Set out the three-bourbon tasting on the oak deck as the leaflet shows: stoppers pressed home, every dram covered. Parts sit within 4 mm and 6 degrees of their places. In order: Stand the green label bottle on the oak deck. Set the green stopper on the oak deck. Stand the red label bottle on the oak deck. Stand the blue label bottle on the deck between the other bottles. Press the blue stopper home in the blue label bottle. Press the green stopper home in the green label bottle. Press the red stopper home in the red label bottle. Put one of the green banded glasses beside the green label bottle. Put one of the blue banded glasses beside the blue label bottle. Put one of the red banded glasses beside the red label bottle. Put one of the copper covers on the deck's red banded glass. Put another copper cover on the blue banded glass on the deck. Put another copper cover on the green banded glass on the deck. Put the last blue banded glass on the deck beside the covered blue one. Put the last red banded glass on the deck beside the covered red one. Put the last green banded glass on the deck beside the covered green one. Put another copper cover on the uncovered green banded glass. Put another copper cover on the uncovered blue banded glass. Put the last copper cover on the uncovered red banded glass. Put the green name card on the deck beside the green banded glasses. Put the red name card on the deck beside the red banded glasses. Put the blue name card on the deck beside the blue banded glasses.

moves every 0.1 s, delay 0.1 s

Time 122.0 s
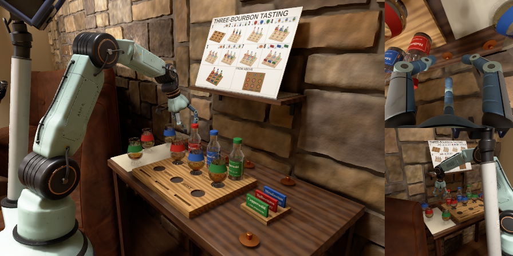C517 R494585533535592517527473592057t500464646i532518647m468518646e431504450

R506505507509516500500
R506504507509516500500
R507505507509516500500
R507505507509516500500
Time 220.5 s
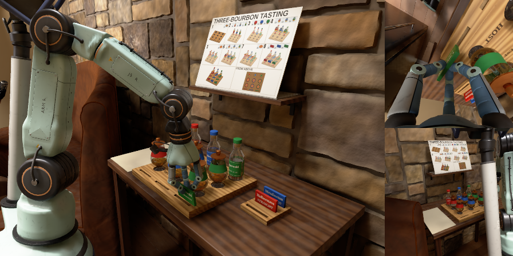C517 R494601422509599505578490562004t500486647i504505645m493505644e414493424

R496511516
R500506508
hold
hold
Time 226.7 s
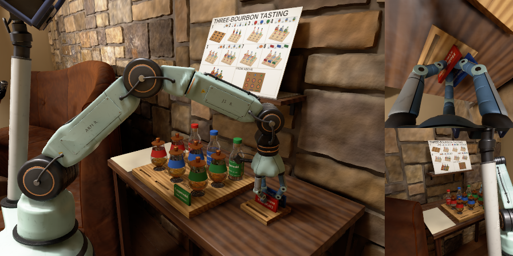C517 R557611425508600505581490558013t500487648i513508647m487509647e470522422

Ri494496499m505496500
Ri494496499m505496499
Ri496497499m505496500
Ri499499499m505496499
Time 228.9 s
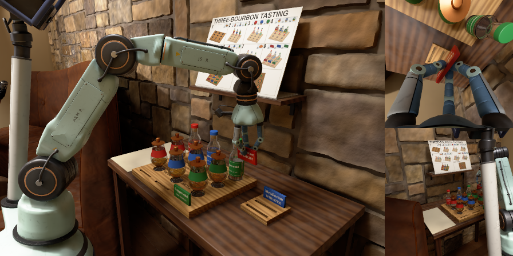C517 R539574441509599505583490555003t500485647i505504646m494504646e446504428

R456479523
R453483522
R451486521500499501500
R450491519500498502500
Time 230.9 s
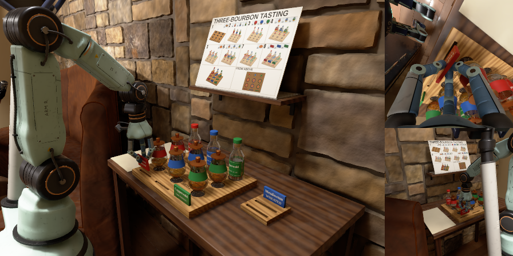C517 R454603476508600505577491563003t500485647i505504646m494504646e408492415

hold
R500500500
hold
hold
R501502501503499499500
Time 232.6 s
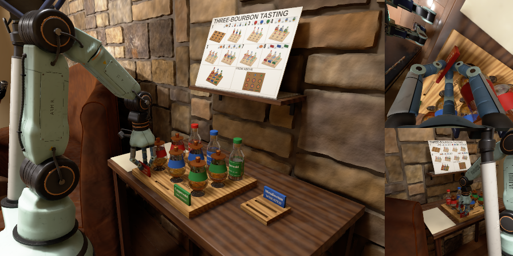C517 R455609477502600505577495564003t500485647i505504646m494504646e412492420

Rt500510495m511493493
Rt500505498i495496497m505497497
Rt500499500i501500500m499500500
Rt500498500i502501500m498501500
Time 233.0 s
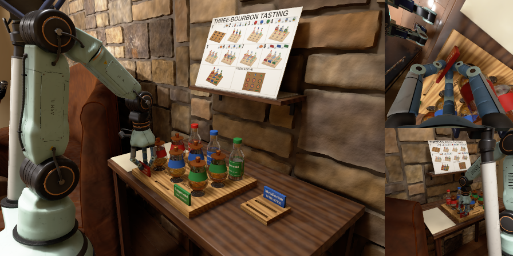C517 R455609477502600505577495564005t500484647i506505646m493505646e412492420

Rt500496500i504502500m496502500
Rt500489499i513507500m489506500
Rt500487499i517509500m487507500
Rt500494499i512506500
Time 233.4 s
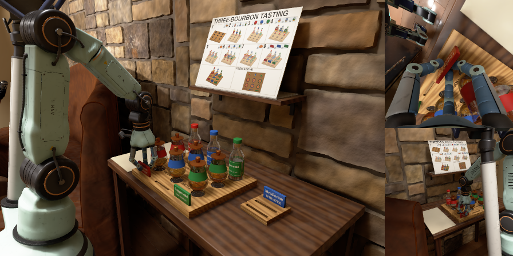C517 R455609477502600505577495564025t500474647i516510646m485509646e412492420

Rt500501500
Rt500503500
hold
R500495500
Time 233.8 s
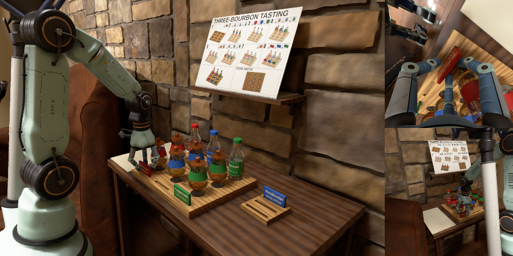C517 R455609477502600505577495564034t500475646i522513646m479512646e412492420

R500488500
R499476497497498502500
R497463493492495505500
R496455487489493507500
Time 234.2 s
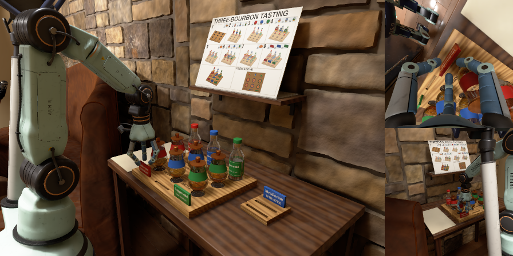C517 R455598475499600500575501567034t500475646i522513646m479512646e409492416

R497454480488492508500
R504455474487492510500
R514460470487493510500
R526467469488494509500
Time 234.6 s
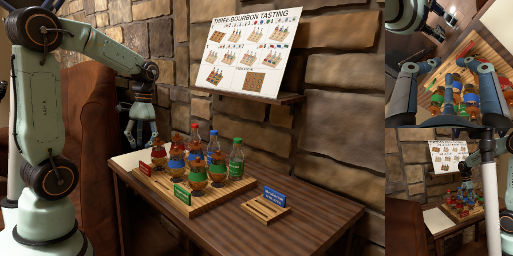C517 R456579464487597482565522573034t500475646i522513646m479512646e407492415

R535476471490495508500
R543484473491497507500
R549491476492498505500
R550497480494500503500
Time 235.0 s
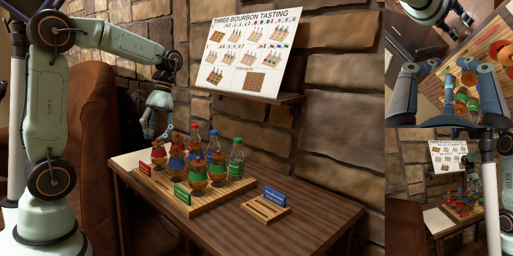C517 R473571452478593470558537572034t500475646i522513646m479512646e416493425

R551501482496501500500
R552505484498502498500
R553507485500503496500
R552509487502505495500
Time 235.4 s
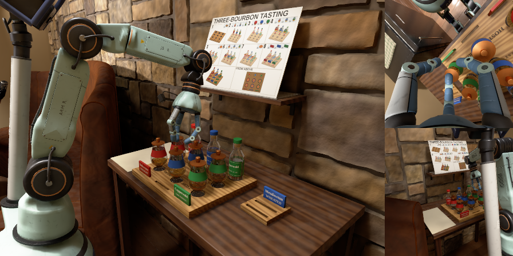C517 R496572444478592468561538569034t500475646i522513646m479512646e431498431

R552511487504506493500
R553514487505506492500
R551515488506506491500
R551517490507505491500
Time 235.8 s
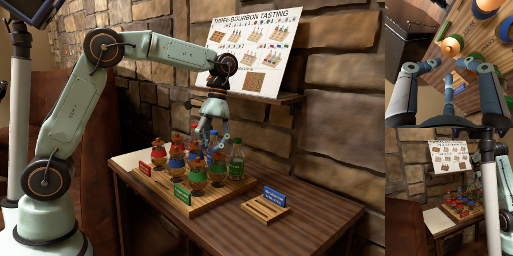C517 R519577439485596477571527565034t500475646i522513646m479512646e445504432

R550518490508505491500
R550520490509505491500
R549522490509505491500
R550524490509504491500
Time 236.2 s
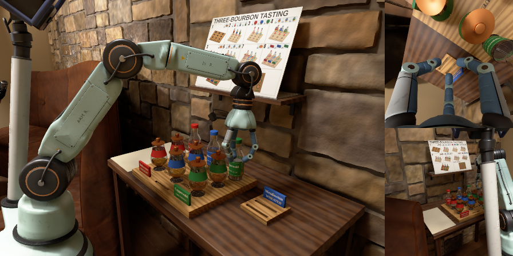C517 R540585435495599490578510561034t500475646i522513646m479512646e458512429

R549526490508503492500
R545528490507502493500
R541530491507501493500
R531526493505501494500
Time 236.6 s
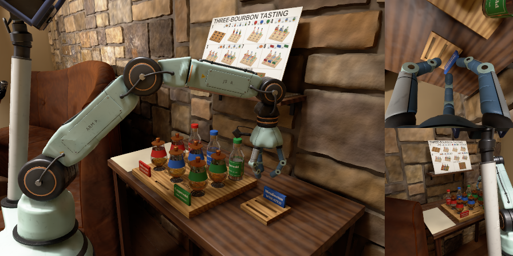C517 R560597432504600502580496559034t500475646i522513646m479512646e472524425

R519520496503501496500
R509513498502500498500
hold
R501501500
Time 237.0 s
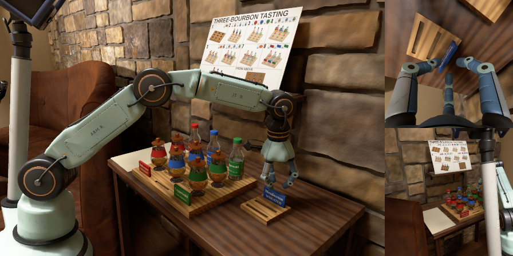C517 R565603431507600505581491558034t500475646i522513646m479512646e475528424

hold
hold
R500504500t500504500i497498500m503498500
R500509500
R500513501t500504500i497498500m503498500
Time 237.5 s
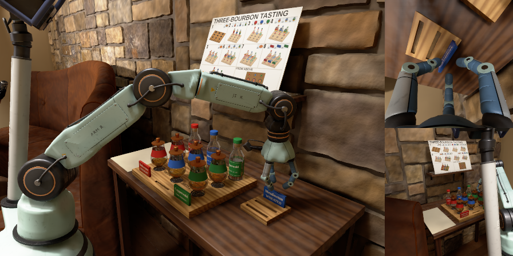C517 R566604431508600505581491558031t500476646i521512646m480512646e475528424

R500516501t500504500i497498500m504498500
R500515500t500504500i497498500
R500511500t500504500i497498500m504498500
R500506500t500504500i496498500m504498500
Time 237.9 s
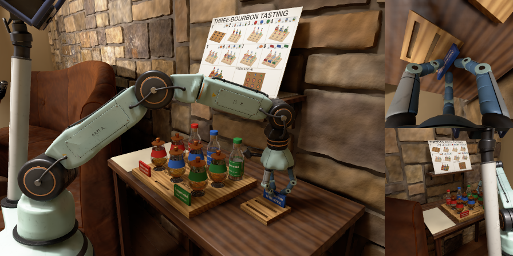C517 R566610431508600505581491558022t500481646i517510646m484510646e476529424

Rt500504500i496498500m504498500
Rt500504500i496498500m504498500
Rt500504500i496498500m504498500
Rt500499500i496497500m504497500
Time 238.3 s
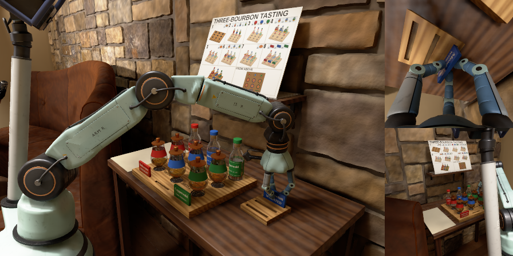C517 R566611431508600505581491559014t500486647i513508646m488508647e476530424

Rt500499500i496497500m504497500
Ri496497500m505496500
Ri495497500m505496500
Ri495497500m505496500
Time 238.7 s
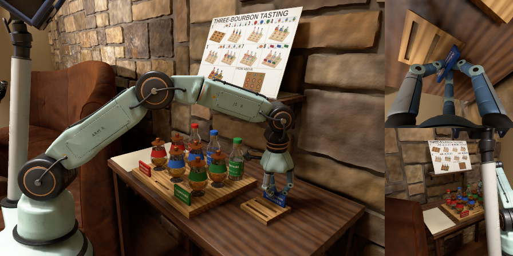C517 R566611431508600505581491559009t500484647i509506647m492506647e476530424

Ri495496499
Rt500504498i496497497m505496496
Rt500508496i492495494m509494493
Rt500512494i488493491m513492490
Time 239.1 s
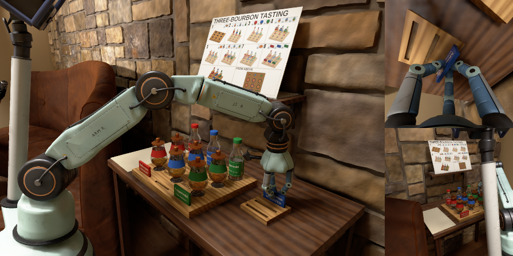C517 R566611431508600505581491559005t500483647i507504647m494504648e476530424

hold
hold
R500493500
R500484500
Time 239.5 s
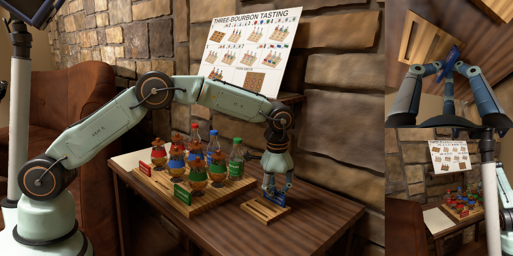C517 R566611431508600505581491559003t500485646i506504646m495504646e476529424

R500471502500498500500
R498460505500496500500
R495453509500494500500
R491452513500494500500
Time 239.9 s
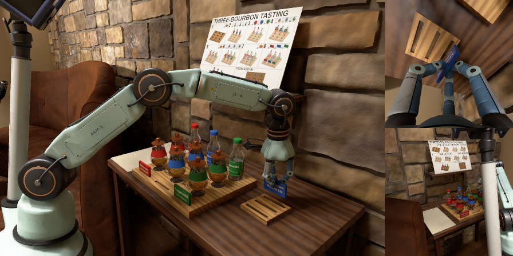C517 R565597432508600505578491562003t500485646i506504646m495504646e473526424

R485455517500494500500
R478458520500494500500
R470466521500495500500
R463472521501497501500
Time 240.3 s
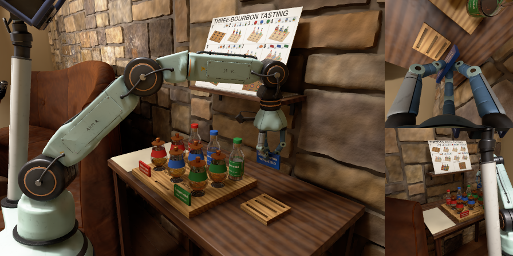C517 R557577440508600505572490569003t500485646i506504646m495504646e464517427

R459477519501498501500
R455482518500498501500
R453487516
R451490514
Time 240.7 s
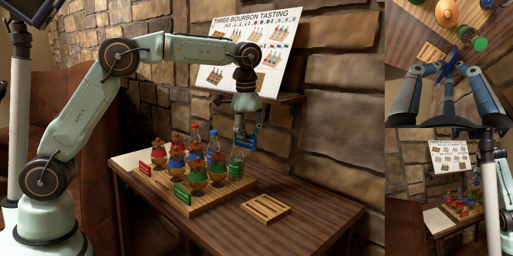C517 R538568449508600506570490571003t500485646i506504646m495504646e446504429

R450492511500501500500
R449495509500502501500
R449497507500503501500
R450500506500503501500
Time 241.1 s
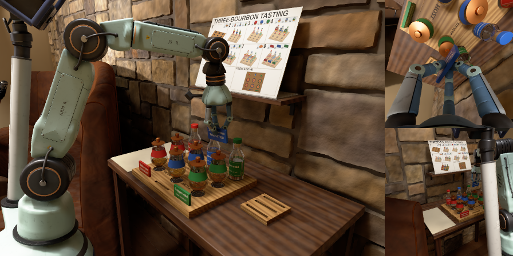C517 R516565453508599506571490569003t500485646i506504646m495504646e425495427

R449503504500503501500
R449506502500503501500
R451511500500503501500
R452518498500503501500
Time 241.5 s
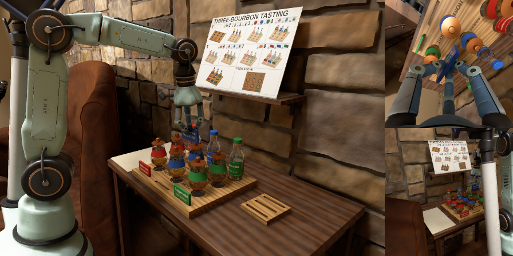C517 R494568455509599506574490566003t500485646i506504646m495504646e406492421

R459527496501502501500
R467535495501502501500
R477542496
R485547497500501501500
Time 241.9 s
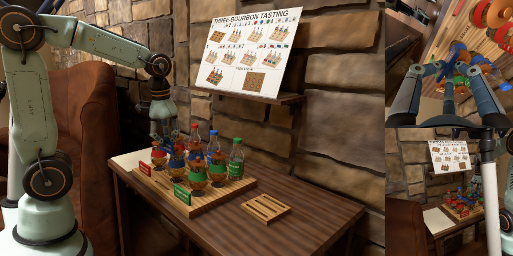C517 R477581453508599506577489563003t500485646i506504646m495504646e397492415

R492547497
R496544498
R498532499
R499520500
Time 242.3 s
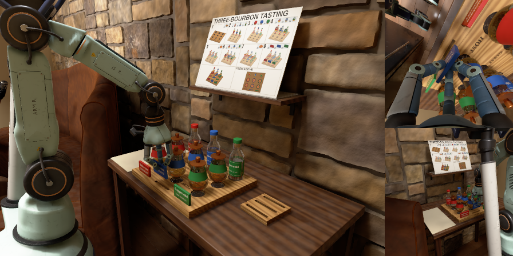C517 R473601452507600506577490563003t500485646i506504646m495504646e403492418

R499509500
R500502500
hold
hold
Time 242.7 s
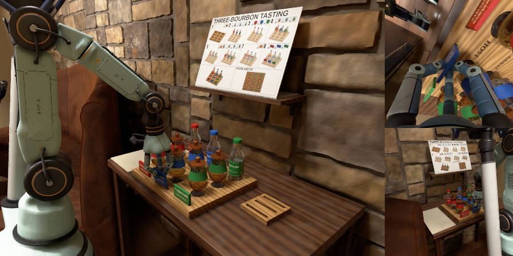C517 R473605452508600506577490563003t500485646i506504646m495504646e405492419

R500500500500500499500
R500502500501500497500
R501504500503500496500
R501505500503500497500
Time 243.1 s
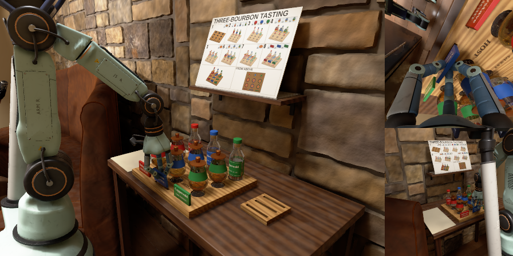C517 R474606453511599508577486563003t500485646i506504646m495504646e404492418

R500504500
R499503500
R498502499
R499502499499500501500
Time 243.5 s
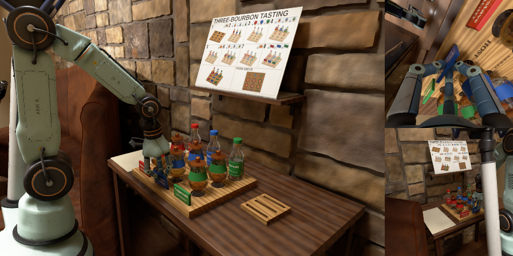C517 R473607452512599509577485562003t500485646i506504646m495504646e403492418

R502503501497501503500
R503504502496500505500
R503504502495500505500
R502503502497500504500
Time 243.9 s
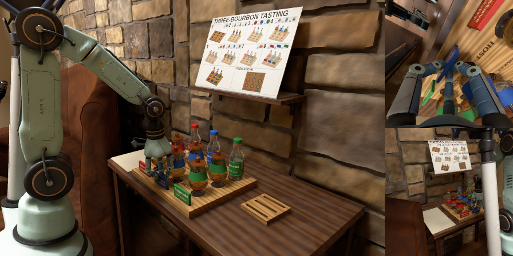C517 R474608453506600504578493563003t500484646i506504646m495504646e409492421

R501501501499500502500
hold
hold
Rt500508497i492495495m509495495
Rt500502499i498499499m503498499
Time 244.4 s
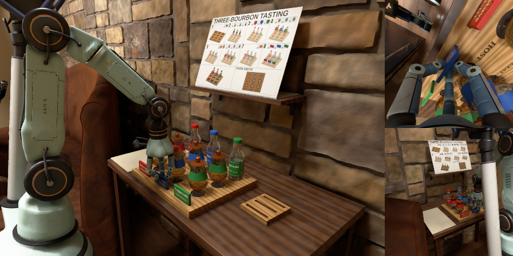C517 R474609453505600503578495563004t500484647i506504646m494504647e410492422

Rt500499500i501501500m499501500
R500501500t500497500i503502500m497501500
Rt500495500i505503500m494503500
Rt500492500i509505500m490505500
Rt500495500m490505500
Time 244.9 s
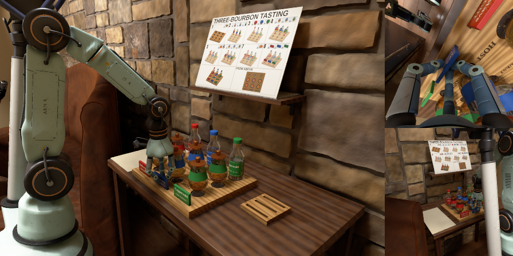C517 R474609453505600503578495563015t500479647i511507646m489507647e411492422

Rt500501500m493503500
R500498500
R500492500
R499483499501500499500i501500500
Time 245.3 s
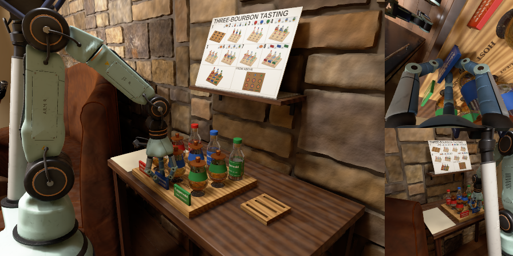C517 R474607453505600503578494563024t500479647i517510646m483510647e409492421

R494471495503500497500
R489461491504500496500
R484458487501500499500
R482463486497500503500
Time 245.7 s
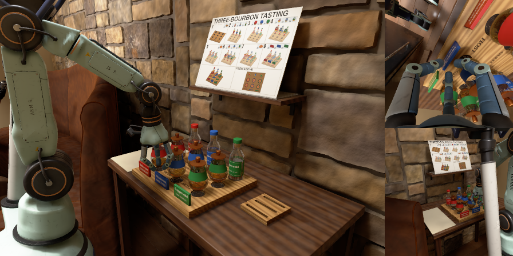C517 R470592449509599507577489562024t500480647i517510646m482510647e393492414

R487473489496500504500
R492485493
R497493497
R499498499499500501500
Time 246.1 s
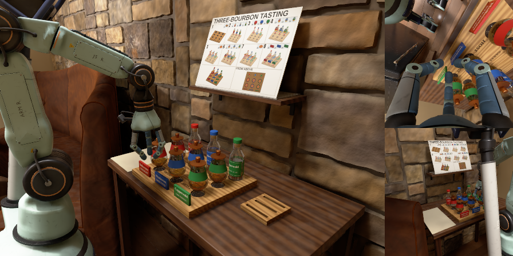C517 R466584446505600503578494563024t500480647i517510646m482510647e387493412

hold
hold
R498495503t500493500i506504500m494504500
R495490505t500481500i517510500m484510500
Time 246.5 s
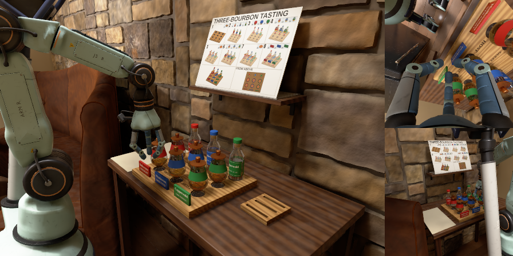C517 R465583446505600503578495563026t500478647i518510646m482510647e387493411

R492484507t500471500i526515500m474515500
R490479510t500464500i532518500m468519500
R489477511t500462500i534520500m466520500
R489477511t500469500i531518499m469518499
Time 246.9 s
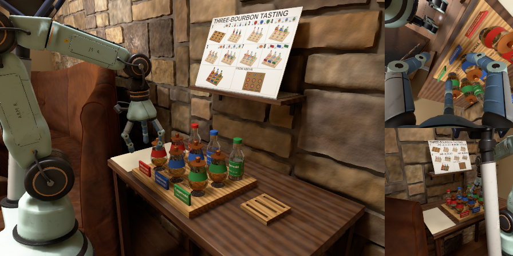C517 R461574450505600503578494563103t500439648i551529648m449530648e385493406

R491483508
R494488505t500492500
R497493503t500494499
Rt500496499i501500500
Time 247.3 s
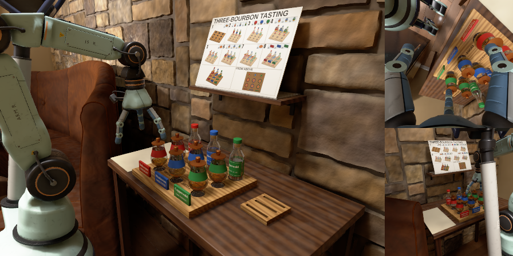C517 R458568453505600503578494563142t500419647i571541646m429541646e384494403

Rt500499499
hold
hold
hold
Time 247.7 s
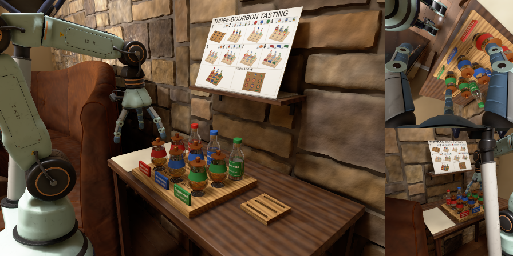C517 R458568453505600503578495563142t500418646i571541646m429541646e384494403

hold
hold
hold
hold
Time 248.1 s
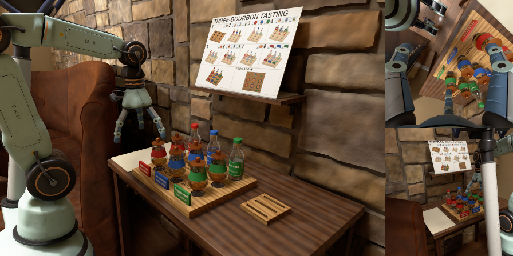C517 R458568453505600503578495563142t500418646i571541646m429541646e384494403

hold
hold
hold
hold
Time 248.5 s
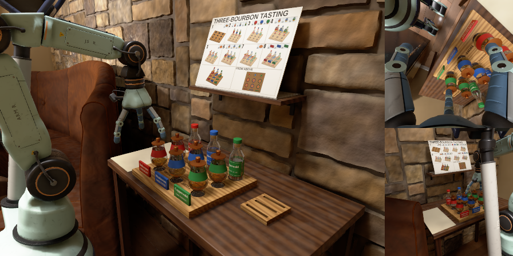C517 R458568453505600503578495563142t500418646i571541646m429541646e384494403

done
